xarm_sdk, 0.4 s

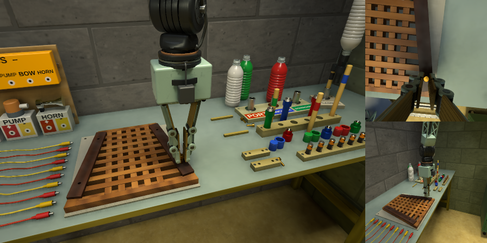R 594 -472 71, 0 0 -100, -4 -100 0, 12. Base. Camera 152 -356 429, 84 -23 -50, -27 -96 -2
arm.set_servo_cartesian([594.1, -471.9, 70.9, -179.7, 0.0, -2.2])
arm.set_gripper_position(58)
base.move(0.0, 0.0, 0.0)

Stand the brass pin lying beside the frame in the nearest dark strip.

arm.set_servo_cartesian([593.9, -472.0, 61.7, -179.8, 0.0, -2.2])
arm.set_gripper_position(0)
